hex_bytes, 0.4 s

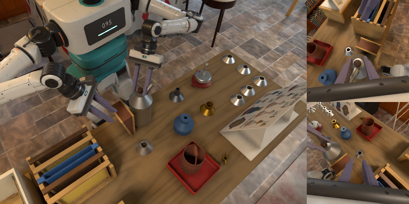R -139 689 436, 53 85 2, -19 15 -97, 30. L -39 721 580, -18 84 -51, -94 0 34, 38. Base. Camera 958, 2 81 59, 100 -3 0

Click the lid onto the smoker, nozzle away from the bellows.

800800800800800800C3B82D7FD581800800800B4A800800800
